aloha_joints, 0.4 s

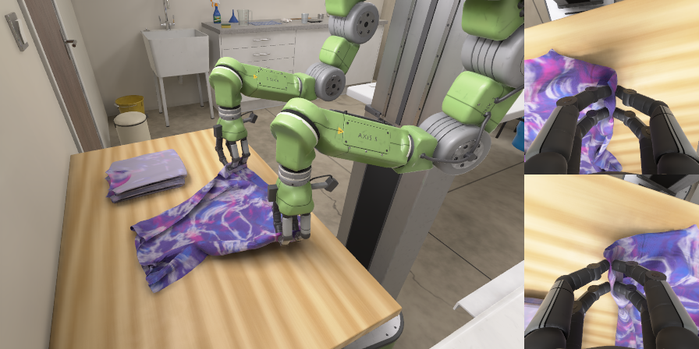R joints -8 -38 51 92 130 134 25, 352 -157 64, 0 0 -100, -39 92 0, 0, tips 19 -9 144, 18 7 144, -18 9 144, -18 -7 144. L joints -9 -42 43 105 50 -135 -37, 308 162 64, 0 1 -100, 12 99 1, 0, tips 18 9 144, 18 -7 143, -18 -9 144, -18 7 144. Torso joints 769. Base. Camera 508 552 518, -27 -78 -57, -95 32 1
[-0.165, -0.735, 0.756, 1.841, 0.875, -2.362, -0.643, 0.00, 0.018, 0.009, 0.144, 0.018, -0.007, 0.143, -0.018, -0.009, 0.144, -0.018, 0.007, 0.144, -0.145, -0.658, 0.892, 1.612, 2.271, 2.346, 0.439, 0.00, 0.019, -0.009, 0.144, 0.018, 0.007, 0.144, -0.018, 0.009, 0.144, -0.018, -0.007, 0.144, 0.769, 0.000, 0.000, 0.000]

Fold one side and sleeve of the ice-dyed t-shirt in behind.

[-0.168, -0.734, 0.751, 1.835, 0.864, -2.346, -0.652, 0.00, 0.018, -0.013, 0.131, 0.018, 0.022, 0.125, -0.018, 0.022, 0.124, -0.018, -0.023, 0.124, -0.143, -0.655, 0.886, 1.609, 2.280, 2.332, 0.446, 0.00, 0.018, 0.014, 0.131, 0.018, -0.024, 0.124, -0.018, -0.023, 0.123, -0.018, 0.023, 0.124, 0.814, 0.000, 0.000, 0.000]
